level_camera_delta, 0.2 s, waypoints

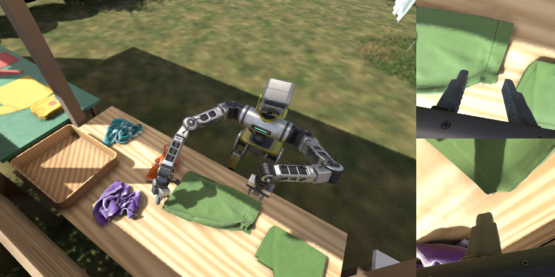R -212 1090 482, -23 90 -37, 57 -19 -80, 0. L 279 928 456, 0 100 0, 85 0 -53, 49. Base. Camera 1936, 4 75 66, 100 -6 0

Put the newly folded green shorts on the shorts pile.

R500498500500500500502 L500500500 B500500500
